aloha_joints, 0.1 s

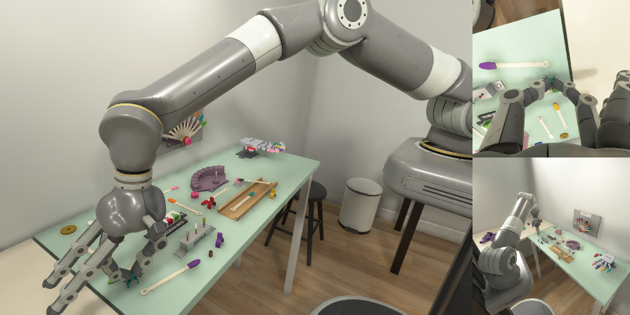R joints -49 62 17 62 -32 61 -33, 443 631 39, 1 11 -99, 14 98 11, 0, tips 0 -12 175, 30 120 161, 0 11 177, -30 119 162. Torso joints 757. Camera 63 788 423, 61 -70 -37, -74 -67 6
[-0.855, 1.086, 0.296, 1.080, -0.556, 1.063, -0.578, 0.00, 0.000, -0.012, 0.175, 0.030, 0.120, 0.161, 0.000, 0.011, 0.177, -0.030, 0.119, 0.162, 0.757]

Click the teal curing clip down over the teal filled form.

[-0.854, 1.075, 0.297, 1.086, -0.556, 1.068, -0.580, 0.00, 0.000, 0.012, 0.162, 0.030, 0.112, 0.167, 0.000, -0.026, 0.155, -0.030, 0.111, 0.168, 0.757]
